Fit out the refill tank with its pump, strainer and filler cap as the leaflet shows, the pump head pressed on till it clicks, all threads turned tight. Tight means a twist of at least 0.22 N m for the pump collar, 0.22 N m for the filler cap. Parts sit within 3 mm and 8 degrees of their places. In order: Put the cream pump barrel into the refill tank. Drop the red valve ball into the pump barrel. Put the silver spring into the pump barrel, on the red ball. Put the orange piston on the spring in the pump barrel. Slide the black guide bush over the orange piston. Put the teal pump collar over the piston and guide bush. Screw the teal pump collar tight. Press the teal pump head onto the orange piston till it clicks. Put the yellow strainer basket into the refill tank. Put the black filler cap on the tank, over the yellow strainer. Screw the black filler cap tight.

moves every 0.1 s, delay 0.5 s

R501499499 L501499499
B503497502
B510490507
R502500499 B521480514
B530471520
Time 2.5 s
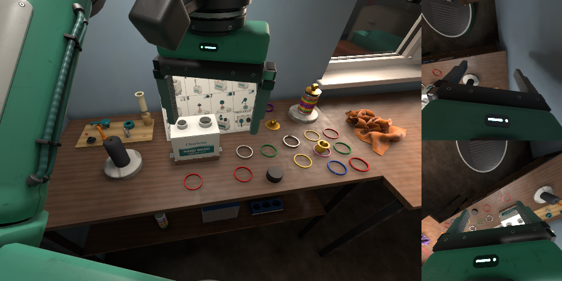C545 R501545302500600499402500519110e593505301 L371559286501600500402500520110e453500326

B538464525
B542460527
B543459528
B542460528
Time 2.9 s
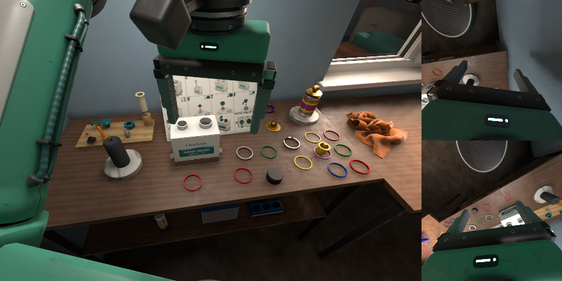C545 R501545303501600500402501519110e594505302 L372560286501600501402501520110e456500327

B538464526
B531470521
B522479514
B512489508
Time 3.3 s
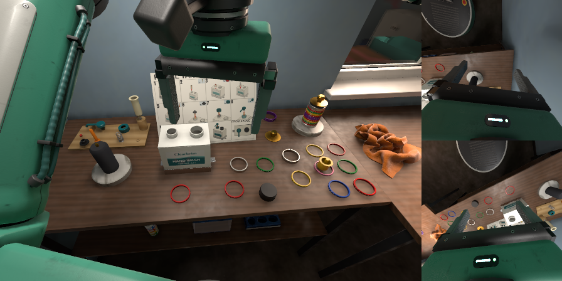C545 R501545303500600499402500519110e592505301 L371559286500600500402500520110e453500326

hold
hold
hold
hold
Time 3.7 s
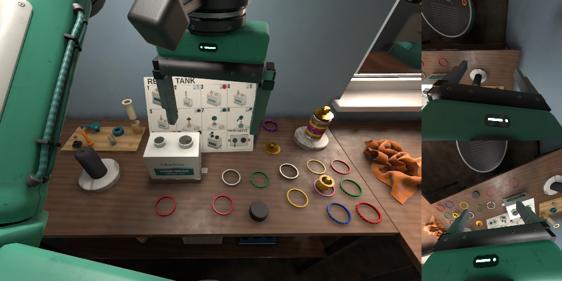C545 R500545302500600499402500519110e591504300 L371559285500600500402500520110e452500325

hold
hold
hold
hold
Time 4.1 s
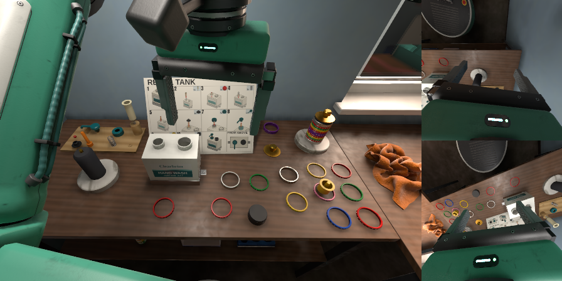C545 R501545302500600500402501519110e593504301 L371559286501600501402501520110e454500326

hold
hold
R501498499 L501497499
R501493499e501496501 L501493499e502496501
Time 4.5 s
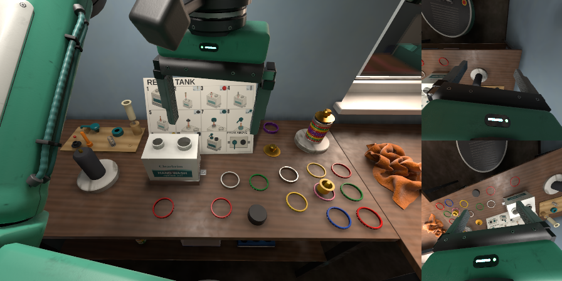C545 R501545302500600499402500519110e592505301 L371559286501600500402501520110e453500326

R501487498e501489501 L501487499e502489501
R501481498e501483501 L501481498e502483501
R501477498e500480500 L501476498e502481501
R501474499e500478500 L501473498e502480500
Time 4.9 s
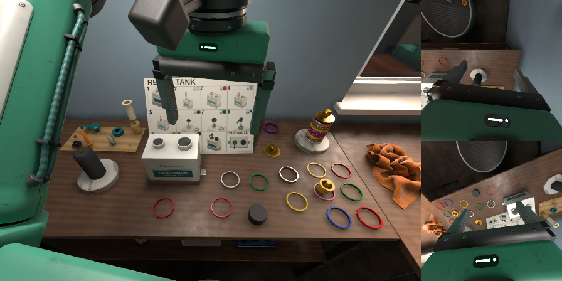C545 R501545302500600499402500519110e592505301 L371559286501600500402501520110e453500326

R501476499e500479500 L501476499e502480500
R501477498e500480500 L501477499e502480500
R501480498e500481501 L501479499e501482501
R501480499e501481501 L501480499e501482502
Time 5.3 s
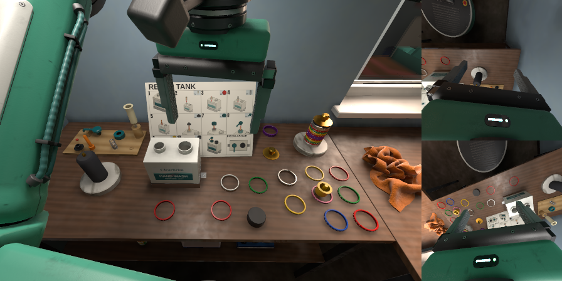C545 R501544302500600499402500519110e592504301 L371558286501600500402500520110e454500326

R501479499e501481501 L501480499e501481501
R501479498e501481501 L501479498e501481501
R501478498e500481501 L501477498e502481501
R501478498e500481501 L501478498e502481501
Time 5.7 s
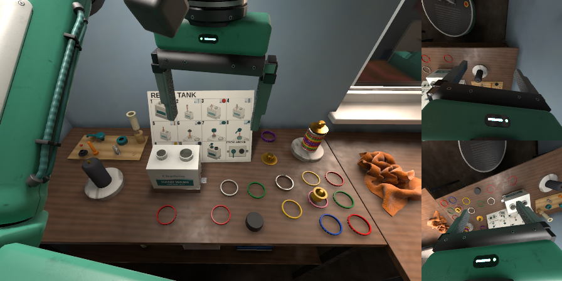C545 R501543302500600499402500519110e592504300 L371557286501600500402501520110e454499326

R501479499e501481501 L501479499e502481501
R501479499e501480501 L501479499e501481501
R501478498e501480500 L501478499e501480501
R501480498e501481501 L501480498e501481501
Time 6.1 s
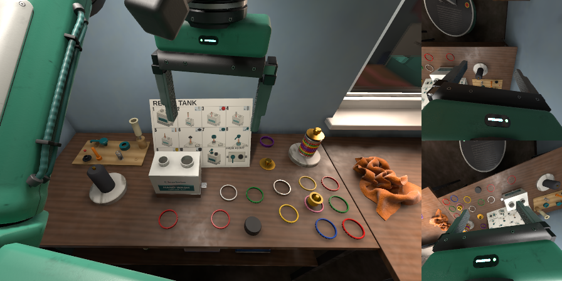C545 R501543302500600499402500519110e592504300 L371558286501600500402501520110e454500326

R501486498e501483502 L501485498e501483502
R501492499e501491502 L501491498e501490502
R501497499
hold
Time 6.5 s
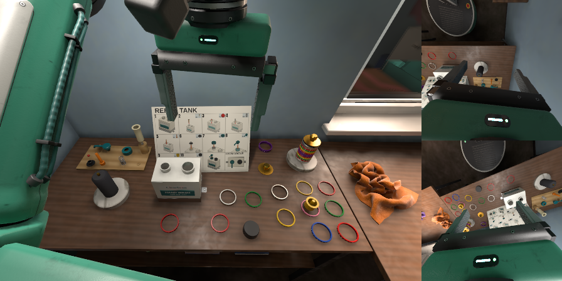C545 R501543302500600499402500519110e592504300 L371558286501600500402501520110e454500326

hold
hold
hold
R507501499 L503500504
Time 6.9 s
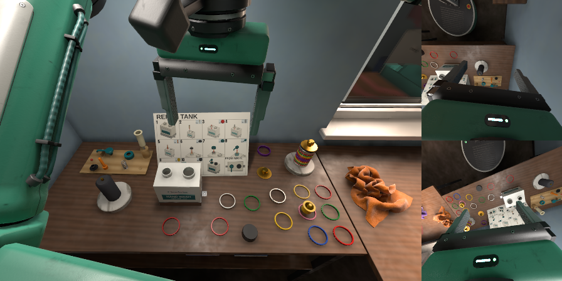C545 R501545302500600499402501519110e592505301 L371560286501600500402501520110e453500326

R514504500 L505500511
R526508502 L509501522
R536511503 L513502532
R544514503e541517489 L516502540e530521505
R549516503e545519485 L517502545e531521504
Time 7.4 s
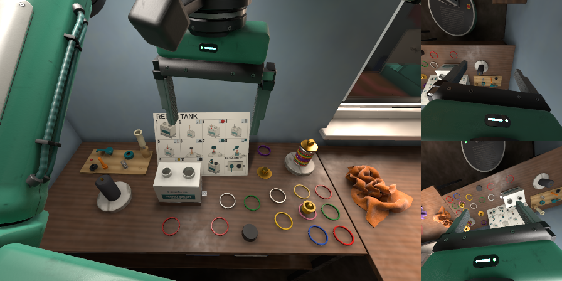C545 R501545302500600499402500519110e593505301 L371559286501600500402501520110e454500326

R550516502e546522483 L517503546e529522503
R549516503e544524481 L516504546e527522502
R548516504e542525478 L516504546e524521501
R548516504e541525475 L516504547e522519501
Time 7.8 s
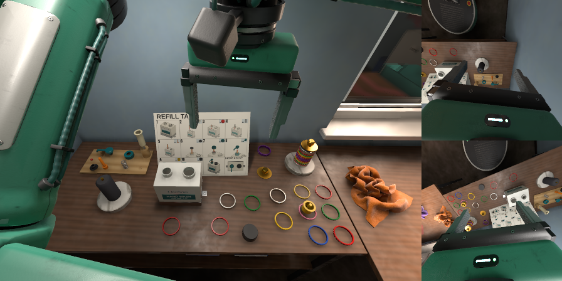C545 R513549304500600499402500519110e607511298 L375561298501600500402501520110e464508329

R548516503 L516504547e518518501
R548516503 L516504547501500501500e516517500
R548516504 L516504546e513516500
R548516504501501500500 L516503546e510513500
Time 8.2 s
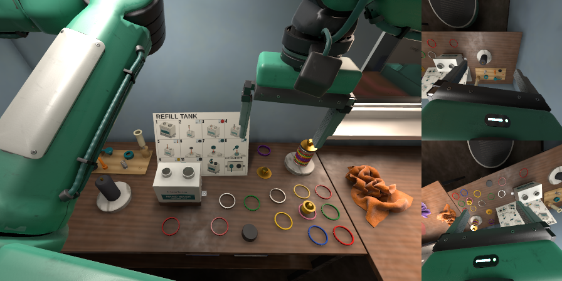C545 R534557305500600499402500519110e626521288 L382562318500600499402501520110e474516329

R544515503 L513503542
R537512502 L511503536
R525508502500500499500 L507502526
R515504501 L504501515
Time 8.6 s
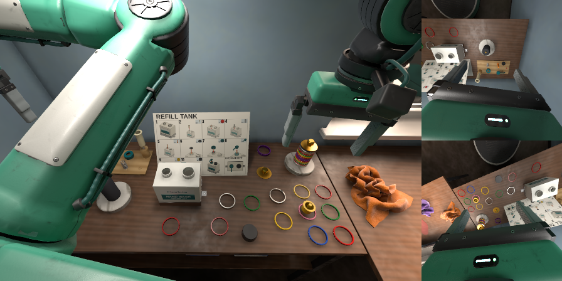C545 R555564308500600499402500519110e642532275 L390565339500600499402500520110e481524329

R506501500 L500501506
L499500501
hold
hold
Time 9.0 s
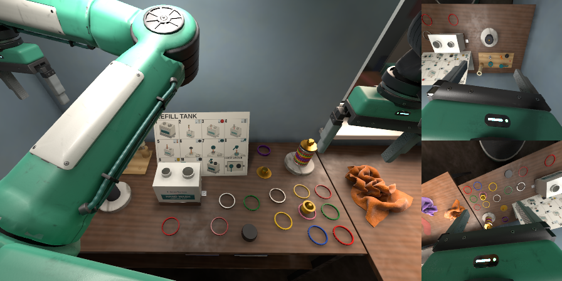C545 R573571309499600500402499519110e651540262 L396566357500600499402500520110e483528330

hold
hold
L498499498
R498498498 L497499498
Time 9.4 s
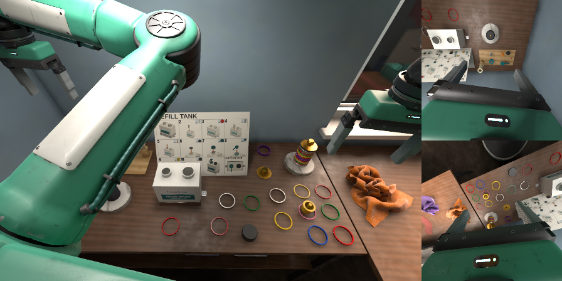C545 R576572310500600500402500519110e652541261 L397567360500600500402500520110e483528330

L497499498
hold
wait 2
L492493490497501502500
L484486481493503504500
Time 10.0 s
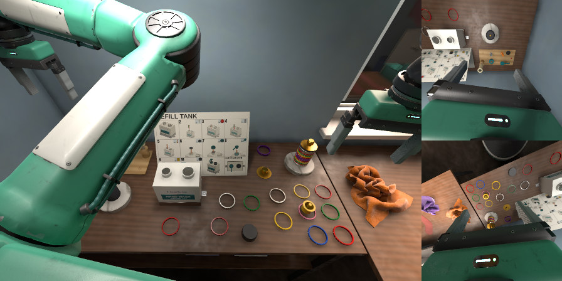C545 R576571309500600500402500519110e652540261 L397566359500600500402500520110e483528330

L480480472489504505500
L479477467485504506500e491497503
L483477466483503506500e493499503
L489479468482502504500e495502503
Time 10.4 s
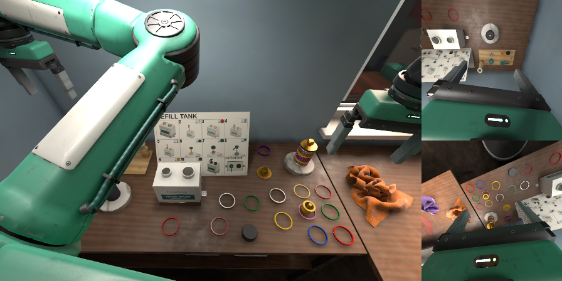C545 R576571309500600500402500519110e652540261 L396566359499600499402499520110e483528330

L494481471481501503500
L497482472480500502500
L499482474481499502500
L501483475481499502500
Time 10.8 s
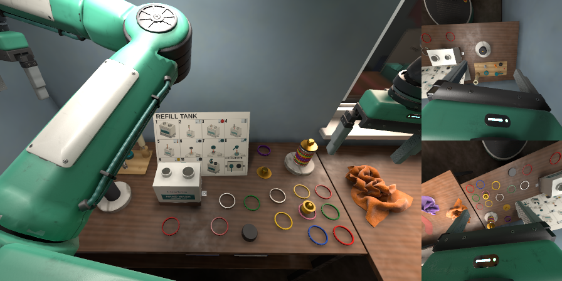C545 R576571309500600500402500519110e652540261 L388556345489597479404495527110e479526332

L503484476481498501500
L505484477481497501500e501511503
L506485479481496501500e502510502
L508486480482495501500
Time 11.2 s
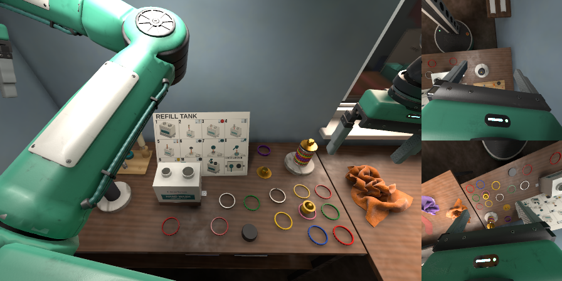C545 R576571310500600500402500519110e652540261 L386548333486587452404499528110e478529333

L509486481482495501500
L510486482482494501500
L511487483482493501500
L512487484482493502500e503517502
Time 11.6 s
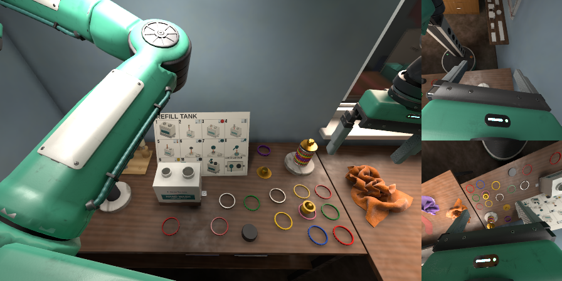C545 R576571309500600500402500519110e652540261 L388541324486569429403505523110e478533334

L513487486483492502500e504515501
L515488487484491502500e503515501
L516489488484491503500
L516490490484490503500
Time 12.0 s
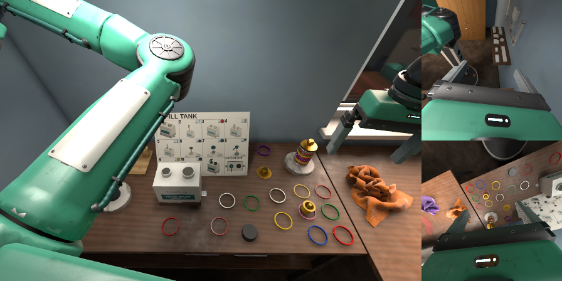C545 R576571309500600500402500519110e652540261 L393536316492548412401508513110e479540335

L517490492485489504500e497534504
Re500500501 L517491494485489504500e491545506
L518493496486488505500e486549505
L519495497487487506500e483550503
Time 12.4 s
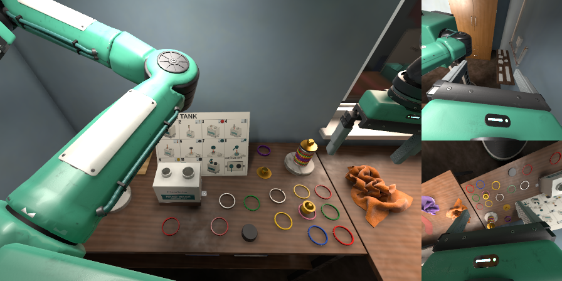C545 R576571309500600500402500519110e652540261 L400530311502524403400505499110e481546335

L520496499488487507500e480550501
L519497501490487508500e475548500
L519499504491486509500e471548498
L519500506492485510500e460551496
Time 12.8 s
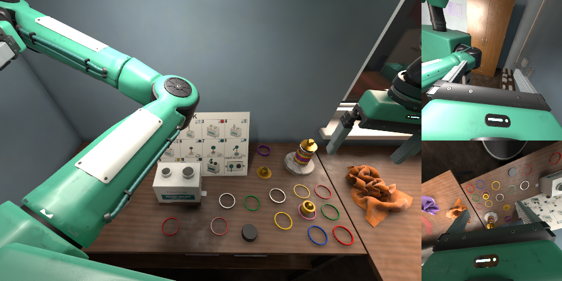C545 R576571309500600500402500519110e652540261 L408527308518503402402496482110e478563337

L519503509494486511500e445557491
L518505511495486511500e434554487
L516507514496486512500e427545483
L515509515498486513500e423534480
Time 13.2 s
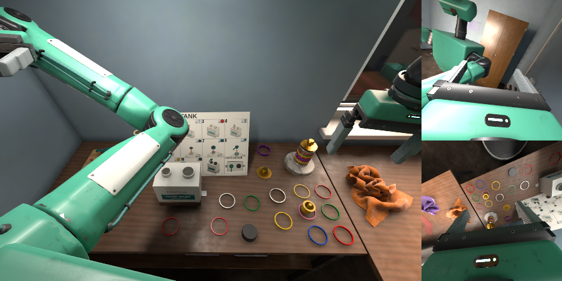C545 R576571309500600500402500519110e652540261 L417525309538491408409480465110e467584337

L513511516499487514500e419522477
L512512518500488515500e420511475
L510514519501488515500e423499475
L509515520502489515500e429489476
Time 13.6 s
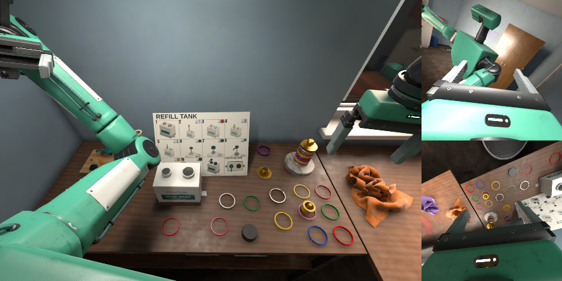C545 R576571309500600500402500519110e652540261 L425527314557493418423462449110e440606332

L507516521503489516500e435480477
L506516522504490516500e443473480
L504517523505490516500e451469483
L503518524505491516500e459466486
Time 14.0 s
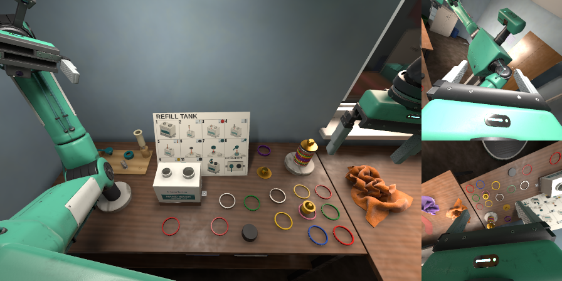C545 R576571310500600500402500519110e652540261 L431533322571508430443447437110e406612322

L502519525505491516500e466465488
L500520525506492517500e473465492
L499520526506492517500e479467495
L498521527506493517500e485469498
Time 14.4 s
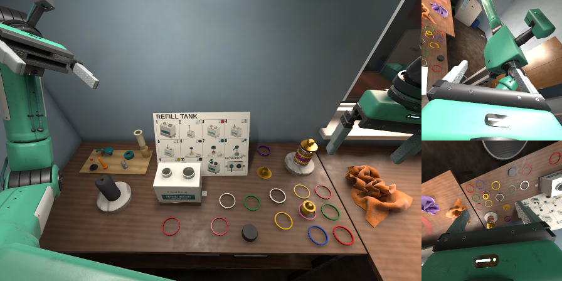C545 R576571310500600500402500519110e652540261 L434541332576529441467440428110e381601313

L497522527507494517500e490471500
L496523528507494517460e494474502
L494525529508494517460e497477504
L493526530508495517460e501481507
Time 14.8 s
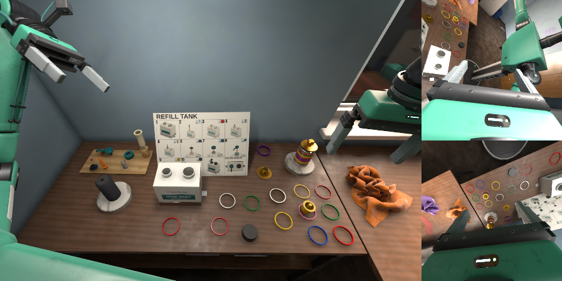C545 R576571310500600500402500519110e652540261 L435550344572551453491440421110e368587309

L492528530508497517465e505485510
L492530531508498517500e506486510
L491532532509499518500e505480510
L490534533509501517500e505480509
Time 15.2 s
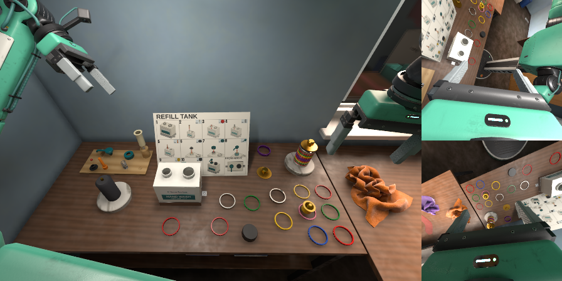C545 R576571310500600500402500519110e652540261 L433562357559572464512448415087e365576309

L489536533510503516500e506482509
L488538533510506516500e509487511
L488539532510509514500e511495512
L490539530509511512500e514504514
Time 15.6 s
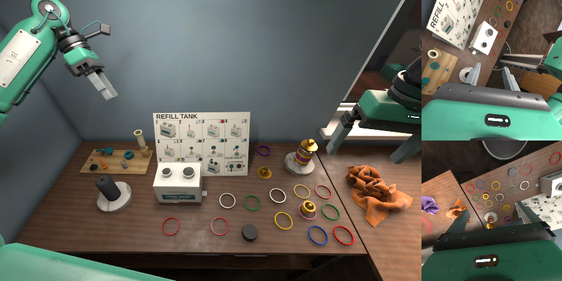C545 R576571310500600500402500519110e652540261 L429576371539589475526463411052e366569312

L491538527508514510500
L492536523508516508500
L494533520507517506500
L495531517506518504500
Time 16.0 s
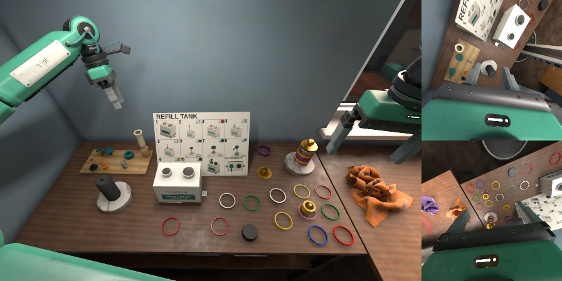C545 R576571310500600500402500519110e652540261 L424593386516598485525481405052e369564316

L496529515504518503500
L496528512503518502500
L498526510503519501500
L498524508502519500500
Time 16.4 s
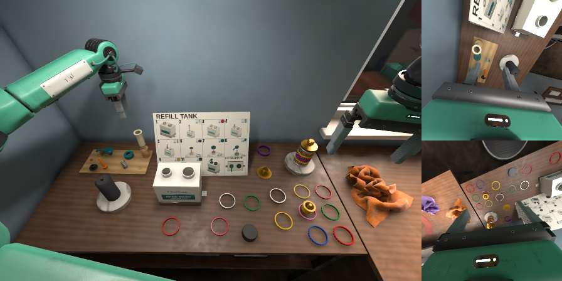C545 R576571309500600500402500519110e652540261 L420610396501600493504493400052e373567319

L498523506501519499500
L498521505501518499500
L499518503500516499500
L500515502500513498500
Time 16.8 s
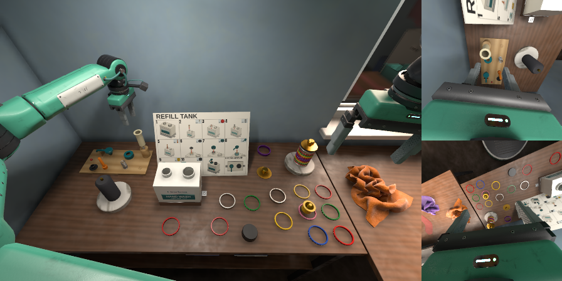C545 R576571309500600500402500519110e652540261 L418623402497600499476498403052e375571320

L501510501500510498500
L500506500500507499500
L500502500500504500500
L500500499
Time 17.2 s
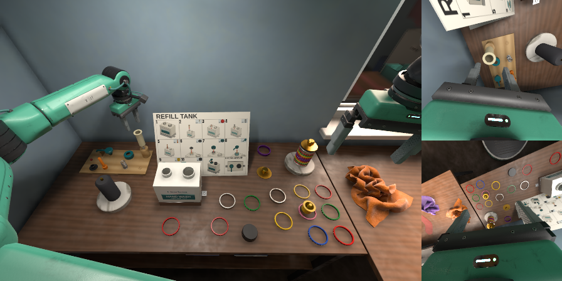C545 R576571309500600500402500519110e652540261 L417633405498600500451499413052e377575321

hold
hold
hold
hold
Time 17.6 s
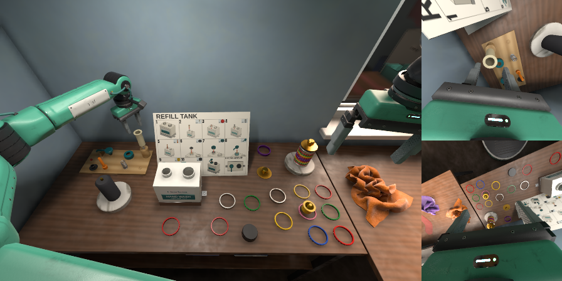C545 R576571309500600500402500519110e652540261 L417637406500600500441500419052e377576321

L502498499
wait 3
L502502499
L503506499
L503511499
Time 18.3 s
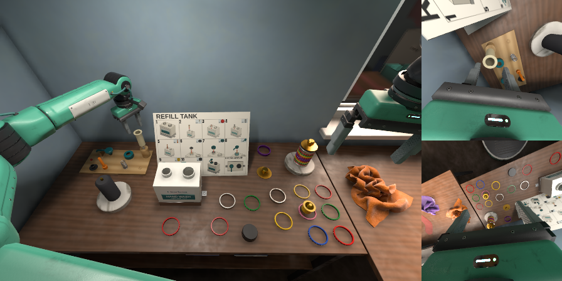C545 R576571309500600500402500519110e652540261 L418636406500600500441500419052e377576321

L503513500
L502511499
L501508499
L500504499
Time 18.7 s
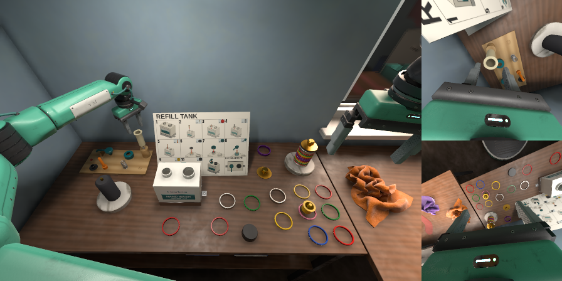C545 R576571309500600500402500519110e652540261 L419638406500600500441500419052e378577322

hold
hold
L500499498500500500482
hold
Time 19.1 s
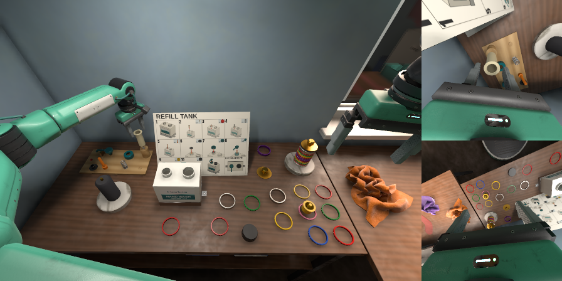C545 R576571309500600500402500519110e652540261 L419643406500600500441500419052e379579322

hold
hold
hold
hold
L500492499
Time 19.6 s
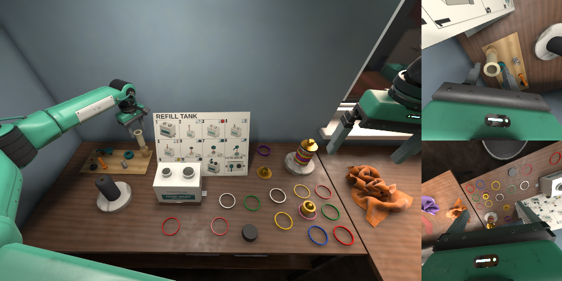C545 R576571309500600500402500519110e652540261 L419644406500600500441500419043e379579322

L501483499
L501470499
L500459499500501500500
L502450496500506500500
L506448492500511500500
L511449487500515500500
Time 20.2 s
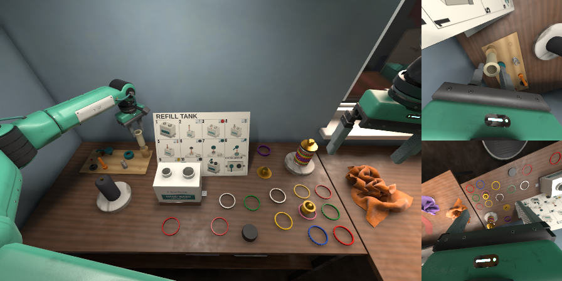C545 R576571309500600500402500519110e652540261 L419642406500600500441500419036e379578322

L514450482499518500500
L517453478499519500500
L519456475500519499500
L522463472500519499500
